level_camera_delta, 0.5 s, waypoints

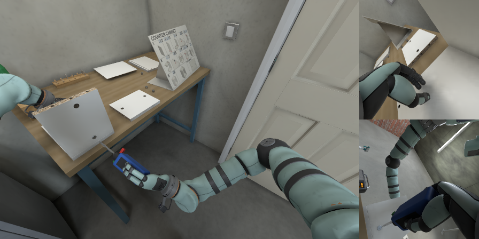R -127 396 206, -84 -4 55, -25 -86 -44, 37, tips 13 10 104, 18 60 105, 3 60 106. L -384 397 409, 0 100 0, -58 0 -82, 17, tips 13 -25 104, 20 -55 105, 6 -54 105. Base. Head -14 32. Camera 439, 3 68 73, 100 -5 0

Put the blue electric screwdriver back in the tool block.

R502501499500500500485t498516498i499488496m500492498 L500494501500500500501t500501500i500501500m500500500 B500500500
